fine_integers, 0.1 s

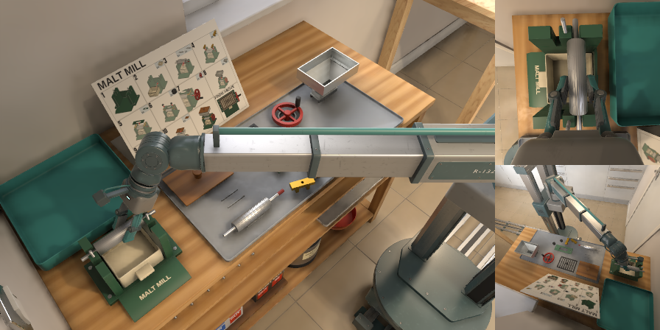R 833 -562 121, 54 -3 -84, 0 -100 4, 31. Base. Camera 909 -20 970, -39 -46 -79, -76 65 -1
83323,-56179,12140,29805,182,8803,3139,0,0,0

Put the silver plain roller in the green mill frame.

83249,-56116,11143,29786,183,8869,2,1,0,-1
